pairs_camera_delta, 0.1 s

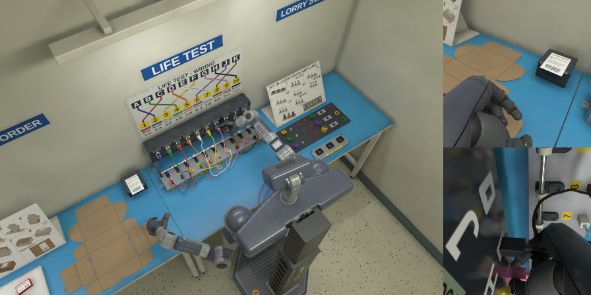R -15 -125 2083, -98 -4 19, 12 66 74, 1, tips 9 37 122, 16 62 126, 7 45 63, -10 43 56, -22 42 51. L -325 375 1775, 14 -12 98, 99 11 -12, 12, tips 15 -28 125, 15 -66 125, 7 -43 74, -10 -40 66, -22 -40 59. Base. Camera 1855, -5 -54 -84

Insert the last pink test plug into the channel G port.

R: position x=+0 y=+2 z=+2 rotation rx=+5.3 ry=-2.8 rz=+1.8 grip=+1 thumb thumb_x=+6 thumb_y=-7 thumb_z=+2 index index_x=-1 index_y=+1 index_z=-2 middle middle_x=-1 middle_y=-1 middle_z=+9 ring ring_x=+0 ring_y=-2 ring_z=+7 little little_x=+1 little_y=-2 little_z=+7 | L: position x=-1 y=+0 z=+1 grip=+1 thumb thumb_x=+0 thumb_y=+0 thumb_z=+0 index index_x=+0 index_y=+0 index_z=+0 middle middle_x=+0 middle_y=+0 middle_z=+0 ring ring_x=+0 ring_y=+0 ring_z=+0 little little_x=+0 little_y=+0 little_z=+0 | base forward=+0 left=+0 turn_left=+0.0
